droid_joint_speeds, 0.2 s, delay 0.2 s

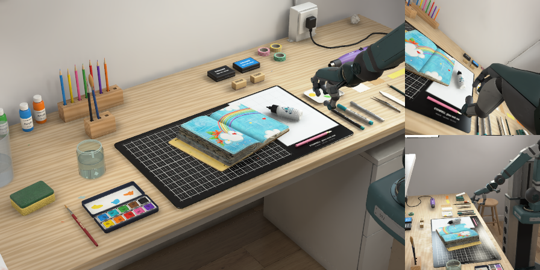R joints 99 -12 147 -4 0, 11 -398 900, -3 -22 -98, -16 -96 22, 15, tips 17 26 107, 18 67 108, 6 44 74. Torso joints 478. Camera 1158 752 1832, -46 -70 -55, -83 56 -2

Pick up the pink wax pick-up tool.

[-0.10, 0.41, -0.05, -0.24, -0.01, 0.86, 0.000, 0.007, 0.004, 0.000, 0.000, 0.000, 0.000, 0.000, 0.000, 0.000]
